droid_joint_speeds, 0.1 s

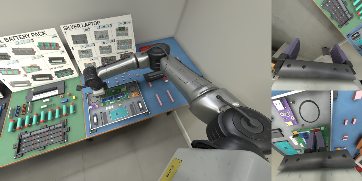R joints 75 30 -89 92 77 -84 2, 544 -122 38, 0 0 -100, 87 -49 0, 8. L joints 125 60 -112 93 107 -98 31, 511 403 334, 0 0 -100, 0 -100 0, 94. Torso joints 302. Base. Head -48 62. Camera 203 -48 612, 31 -35 -88, -74 -67 0

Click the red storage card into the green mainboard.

[0.00, 0.00, 0.00, 0.00, 0.00, 0.00, 0.00, 1.00, 0.00, 0.00, 0.00, 0.00, 0.00, 0.00, 0.00, 0.00, 0.000, 0.000, 0.000, 0.00, 0.00, 0.00]
